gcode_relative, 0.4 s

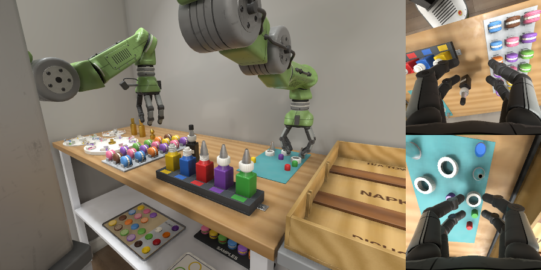R 598 -399 911, 0 0 -100, -22 -98 0, 31, tips 18 -23 147, 18 24 147, -18 24 147, -18 -24 147. L 434 99 1045, 0 0 -100, 58 81 0, 52, tips 19 34 146, 18 -34 146, -18 -34 146, -18 34 146. Base. Camera -197 -318 1170, 91 32 -25, 32 -95 -4

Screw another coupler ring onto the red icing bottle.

T1 G91 G1 X0.6 Y-0.2 Z-25.3 A0.1 B-0.4 C0.0 S17.0
T1 M100 (thumb) 0.0 6.4 0.0
T1 M100 (index) 0.0 -6.0 0.0
T1 M100 (middle) 0.0 -6.4 0.0
T1 M100 (ring) 0.0 5.9 0.0
T2 G91 G1 X0.0 Y0.0 Z0.0 A0.0 B0.0 C0.0 S53.4
